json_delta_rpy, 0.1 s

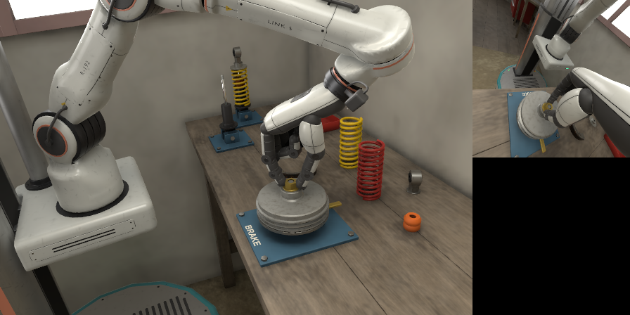R 435 -309 118, -3 3 -100, -69 73 5, 6, tips 19 48 176, 22 85 178, 10 64 89, -14 61 79, -31 60 72. Base. Camera 138 -856 497, 29 84 -46, 92 -38 -11

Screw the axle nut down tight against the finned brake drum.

{"arm": {"position": {"x": 0.0, "y": -0.3, "z": 1.0}, "grip": 0.00, "thumb": {"thumb_x": -3.9, "thumb_y": -8.1, "thumb_z": 1.9}, "index": {"index_x": -0.8, "index_y": 9.0, "index_z": 2.0}}}
